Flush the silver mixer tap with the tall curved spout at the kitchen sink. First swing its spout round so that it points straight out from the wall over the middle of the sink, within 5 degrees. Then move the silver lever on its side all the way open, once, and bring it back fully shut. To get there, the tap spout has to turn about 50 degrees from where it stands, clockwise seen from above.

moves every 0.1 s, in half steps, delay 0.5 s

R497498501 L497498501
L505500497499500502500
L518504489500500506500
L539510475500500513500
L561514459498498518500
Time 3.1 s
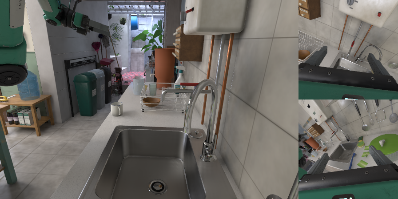C519 R394516249581516556548536420110e306587243 L455496454594530514518488402110e424444365

L576520446499498523500
L582524440498498527500e512586401
L579528437498498527500e503584411
L573532435498498525500e497582417
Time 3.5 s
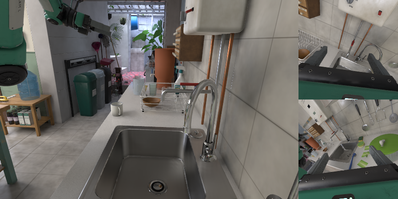C519 R394516249581516556548536420110e306587243 L458497453593533514518489402110e425446362

L568538431499498523500
L563542428498498520500
L558548424498500520500
L552550422498500518500
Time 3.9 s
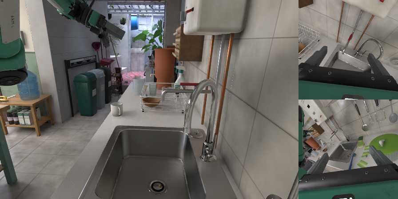C519 R394517249581516556548536420110e306587243 L474502441586549515522491403110e429461344

L544554422499500516500e471570447
L536558419500500515500e463566451
L530560417498500512500
L526562418498500512500
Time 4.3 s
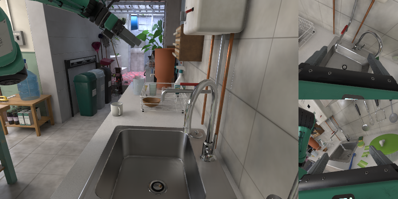C519 R394516249581516556548536420110e306587243 L488510427577562516525494403110e428477329

L526564418498500512500
L524566417498498512493
L524564419499498510500
L524566419499500510494e480608477
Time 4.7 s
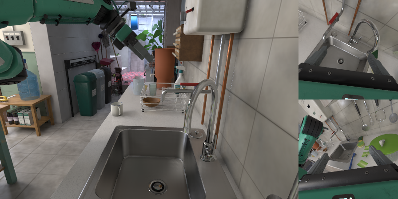C519 R394516249581516556548536420110e306587243 L497522409569571516525497403110e423491318

L530568426499500510500e498632487
L540574433499500510493e501608496
L549570451498500508500e511566506
L550560474498500506494
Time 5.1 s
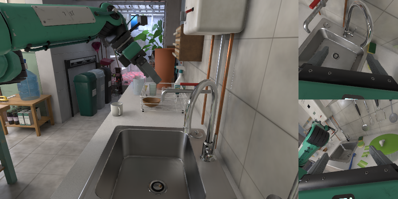C519 R394516249581516556548536420110e306587242 L503535392562577516527498404103e415505310

L544544495
L532526504
R499498504 L519514506
hold
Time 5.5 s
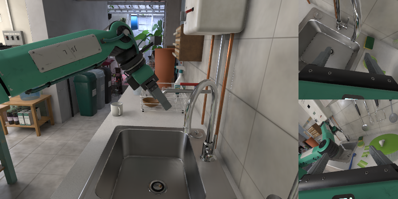C519 R394516249581516556548536420110e306587243 L510550376557581516527500404090e412526307

hold
hold
hold
L499498504
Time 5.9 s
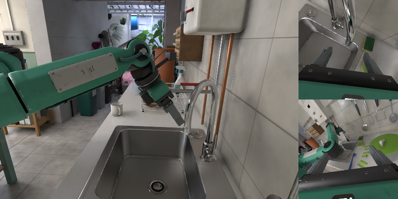C519 R394516249581516556548536420110e306587243 L518558375555582516528500404084e417533309

L498496506
hold
hold
hold
L507506504500500500490
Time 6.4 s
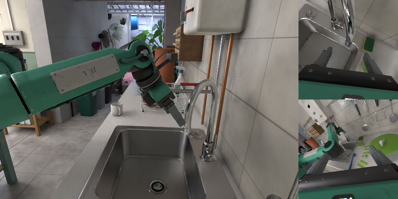C519 R394516249581516556548536420110e306587243 L519559375555582516527500404084e418533310

L518514508500500500481
L532522512
L542526513500500500490
L542528513
L536524511500500500491
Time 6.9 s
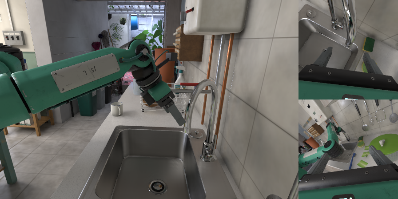C519 R394516249581516556548536420110e306587243 L519558375555582516527500404084e418533310

L524516510
L513508506
L503502503
hold
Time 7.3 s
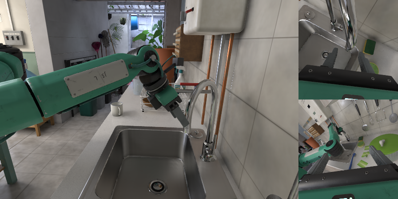C519 R394516249581516556548536420110e306587243 L525562377555582516528500404055e423535312

hold
L499498502500500500460
L499498502500500500460
L499498502498500499460
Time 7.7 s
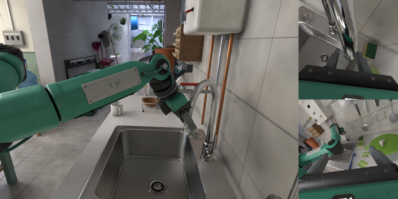C519 R394516249581516556548536420110e306587243 L531567378555582516528500404046e427537315

L497498501498500499477
hold
hold
L494498506
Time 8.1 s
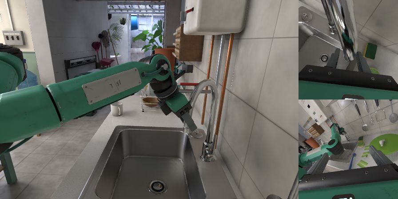C519 R394516249581516556548536420110e306587243 L532567378555582516528500404034e427537315

L488498513500498500500
L474498528500494500500
L463498545498488499500
L455498561500484500500
L456498572498482499500
L460498580498482499500
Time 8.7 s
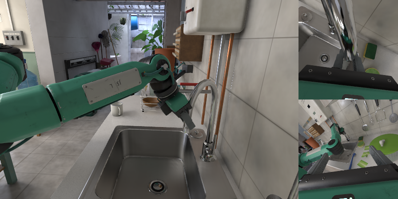C519 R394516249581516556548536420110e306587243 L531567379555582516527500404023e427537315

L466498581497484501500e525496514
L472498581497484501500e532492519
L480498584497482501500
L485500579498484499500
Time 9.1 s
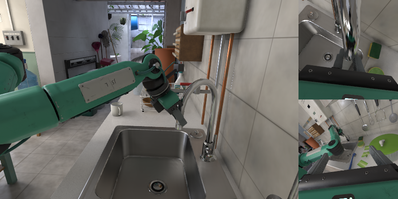C519 R394516249581516556548536420110e306587243 L525567385555582519531501405023e426538315

L492498573498484499500
L496500560498486499500
L499500542
L500500525498494499500
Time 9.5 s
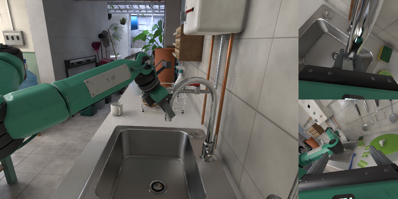C519 R394516249581516556548536420110e306587243 L518567401553582524540501408023e431538317

hold
hold
hold
L501500504497496501521
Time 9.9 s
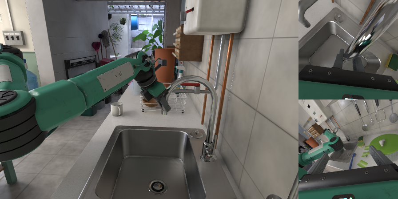C519 R394516249581516556548536420110e306587242 L516567414551582528547501412023e438538323

hold
L499498502
hold
L491494495
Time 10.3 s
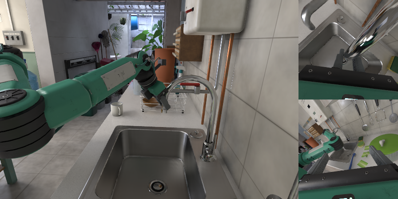C519 R394516249581516556548536420110e306587242 L516567417550581529548501413023e440538324

L478492489
L462484475
L445474455501498498500
L459472432501494498500
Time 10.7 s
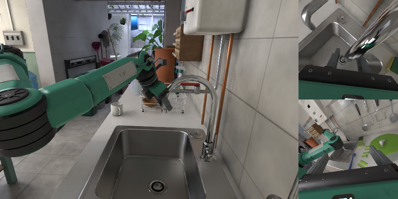C519 R394516249581516556548536420110e306587242 L516567418550582529550500413044e441538324

L498480415500490500500
L541490410500486500500
L567500414500484500500
L581504429500484500500
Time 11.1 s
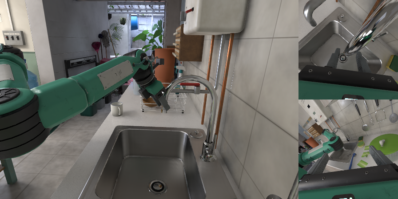C519 R394516249581516556548536420110e306587242 L514566416549582529550500413044e437537321

L590508447500486500500
L598514468501488498500
L602520488501490498500
L603532505501492498500
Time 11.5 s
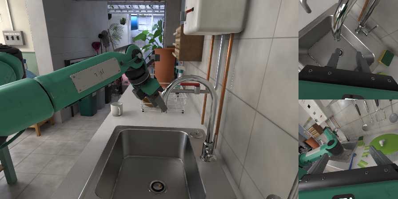C519 R394516249581516556548536420110e306587242 L511561398548581532556500417044e425537313

L596548520498494499500
L581558530498496499500
L562562535
L541554530
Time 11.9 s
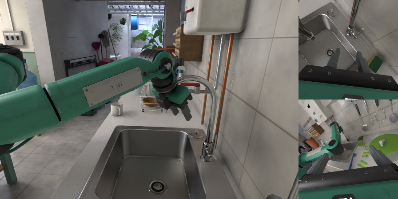C519 R394516249581516556548536420110e306587242 L530563386545581538564500423044e429539316

L522536522499500497500
L508518513
L502506507
hold
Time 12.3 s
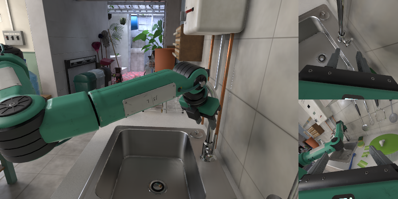C519 R394516249581516556548536420110e306587242 L550572388542581540568501427044e443542327

hold
hold
hold
hold
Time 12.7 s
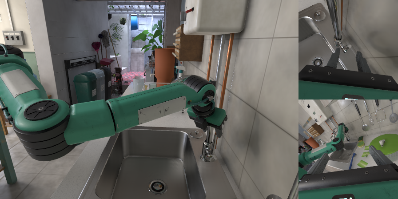C519 R394516250581516556548536420110e306587242 L557581393543581540568500427044e448547333

L496496499
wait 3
L503504505500500500497
L508514509500500500493
L514524515
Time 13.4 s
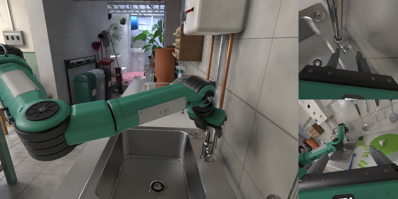C519 R394516250581516556548536420110e306587242 L557581393543581540568500427044e448547333

L518530516500500500497
L517530518
L514526515500500500496
L509516511
